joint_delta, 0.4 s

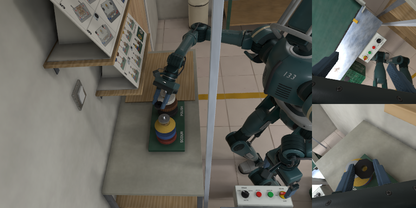R joints 94 42 -85 92 -101 56 21, 621 -129 1032, 59 37 -72, 53 -85 0, 40. L joints -14 109 25 120 110 -89 36, 349 361 1012, 0 0 -100, 0 -100 0, 110. Torso joints 344. Base. Camera 781 654 1906, -13 -66 -74, -94 31 -12

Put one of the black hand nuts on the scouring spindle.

R494463486505481478525490 L500499499501499501500500 T501 B500500500
